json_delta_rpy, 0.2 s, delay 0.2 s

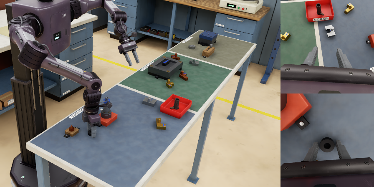R 460 -254 14, 0 0 -100, 76 -65 0, 47. L 479 234 202, 57 -24 -79, -39 -92 -1, 50. Base. Camera 1049 -1357 964, -27 83 -50, 93 35 8

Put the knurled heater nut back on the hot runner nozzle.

{"right": {"position": {"x": 0.1, "y": -0.1, "z": 1.1}, "rotation": {"roll": -0.1, "pitch": 0.2, "yaw": 0.0}, "grip": 0.25}}
